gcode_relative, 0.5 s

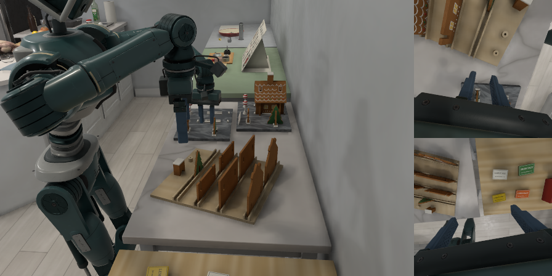R 401 -359 385, 0 0 -100, 0 -100 0, 110. L 452 187 150, 0 0 -100, -96 28 0, 30. Base. Camera 455 -1082 722, 0 89 -46, 100 -2 -4

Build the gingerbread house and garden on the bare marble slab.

T2 G91 G1 X-24.9 Y-116.6 Z5.3 A0.0 B0.0 C-5.9 S30.0
